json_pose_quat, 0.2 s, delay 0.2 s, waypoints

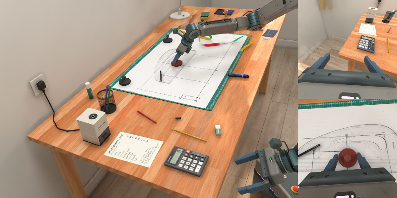R 557 -676 47, 37 -34 -86, -67 -74 0, 60. L 700 250 97, 79 -37 -50, -45 -89 -5, 110. Camera 1067 736 832, -17 -80 -58, -95 29 -11
{"right": {"position": [0.557, -0.676, 0.047], "rotation": [0.093, 0.901, -0.347, 0.244], "gripper": 0.060}, "left": {"position": [0.700, 0.250, 0.097], "rotation": [0.094, 0.839, -0.212, 0.492], "gripper": 0.110}}

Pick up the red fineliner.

{"right": {"position": [0.560, -0.667, 0.067], "rotation": [0.095, 0.901, -0.346, 0.243]}}
